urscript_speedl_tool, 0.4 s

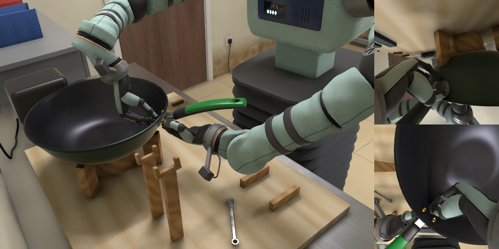R -102 392 620, 86 46 -20, -46 88 7, 0, tips 11 38 103, 18 44 105, 4 44 105. L -83 400 618, -85 -48 21, 16 -62 -76, 0, tips 16 -29 90, 18 -47 92, 6 -37 54. Base. Camera 1397, -4 56 83, 100 7 0

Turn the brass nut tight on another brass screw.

speedl(in_tool([0.000, 0.000, 0.000, 0.00, 0.00, 0.00]), a=5) # right
rq_move(255) # right
set_thumb([0.000, 0.000, 0.000]) # right
set_index([0.000, 0.000, 0.000]) # right
set_middle([0.000, 0.000, 0.000]) # right
speedl(in_tool([0.004, 0.002, 0.001, 0.07, 0.27, -1.59]), a=5) # left
rq_move(233) # left
set_thumb([0.000, 0.007, -0.001]) # left
set_index([0.000, -0.013, 0.001]) # left
set_middle([0.000, 0.000, 0.000]) # left
set_base([0.000, 0.000, 0.000])
